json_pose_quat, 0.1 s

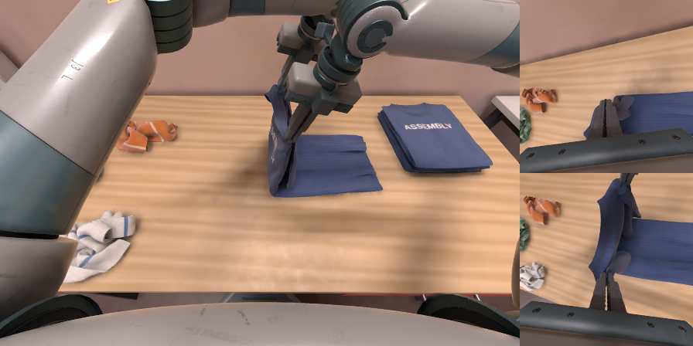R 489 -76 1067, 13 27 -95, 5 -96 -27, 5. L 726 -73 1054, 27 28 -92, 8 -96 -27, 3. Base. Head 0 55. Camera 129 -2 1429, 57 0 -82, 0 -100 0
{"right": {"position": [0.489, -0.076, 1.067], "rotation": [0.136, -0.988, -0.014, -0.067], "gripper": 0.005}, "left": {"position": [0.726, -0.073, 1.054], "rotation": [0.139, -0.980, -0.023, -0.141], "gripper": 0.003}, "base": [0.000, 0.000, 0.000], "head": [-0.001, 0.960]}

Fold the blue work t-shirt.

{"right": {"position": [0.488, -0.075, 1.067], "rotation": [0.136, -0.988, -0.014, -0.066], "gripper": 0.006}, "left": {"rotation": [0.140, -0.980, -0.023, -0.141], "gripper": 0.000}, "head": [0.002, 0.959]}
